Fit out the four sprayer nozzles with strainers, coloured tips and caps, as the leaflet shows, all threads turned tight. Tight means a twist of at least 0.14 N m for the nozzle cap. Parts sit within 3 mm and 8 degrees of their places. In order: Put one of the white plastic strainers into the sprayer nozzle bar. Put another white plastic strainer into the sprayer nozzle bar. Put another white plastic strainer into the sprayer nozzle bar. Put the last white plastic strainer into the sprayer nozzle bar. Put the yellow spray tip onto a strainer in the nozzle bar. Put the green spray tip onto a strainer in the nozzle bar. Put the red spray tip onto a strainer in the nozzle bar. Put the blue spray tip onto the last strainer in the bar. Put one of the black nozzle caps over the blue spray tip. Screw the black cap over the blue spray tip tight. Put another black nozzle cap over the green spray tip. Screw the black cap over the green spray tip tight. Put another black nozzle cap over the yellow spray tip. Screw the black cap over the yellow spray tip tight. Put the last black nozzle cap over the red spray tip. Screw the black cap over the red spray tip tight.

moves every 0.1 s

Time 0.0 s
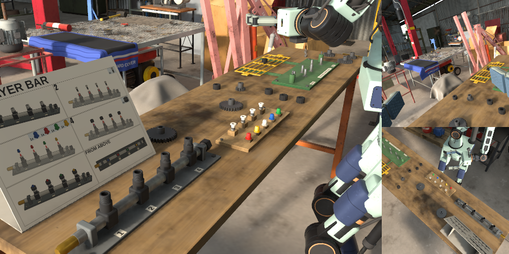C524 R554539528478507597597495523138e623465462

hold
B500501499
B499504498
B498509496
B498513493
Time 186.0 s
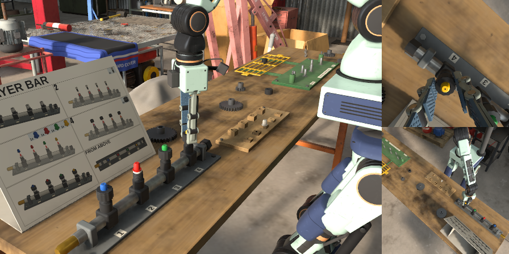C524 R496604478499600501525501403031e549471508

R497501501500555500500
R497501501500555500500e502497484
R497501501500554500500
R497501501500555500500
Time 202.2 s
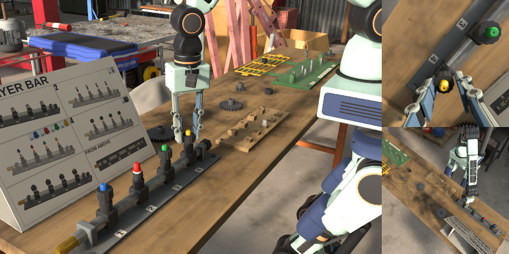C524 R495605478500600501407500463040e551469493

R501500500500500500500
hold
hold
hold
R501493500500498500509
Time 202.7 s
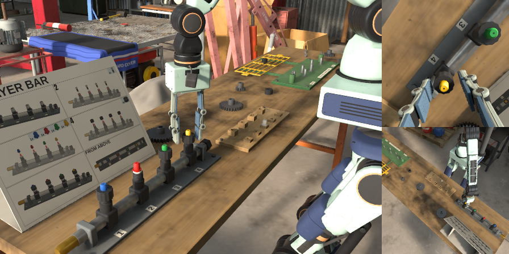C524 R495605478500600501407500463048e551469493

R501484502500495500500
R505477509500490500500
R510476519500485500500
R517482532500483500500
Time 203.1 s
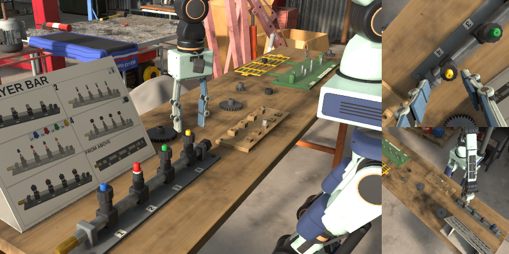C524 R498596483499600501414500450057e557463497

R522491542500482500500
R525496548500482499500
R526499548500483499500
R526500549500482499500
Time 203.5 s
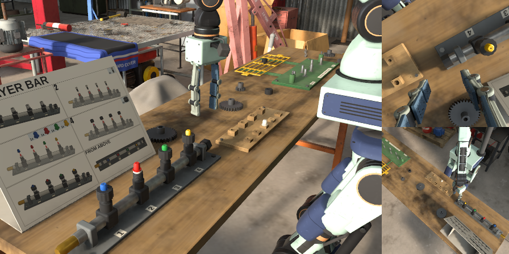C524 R508593502499600501430500429057e567458507

R525500548500482499500
R525500548501483500500
R526500549501483500500
R526500549500483499500
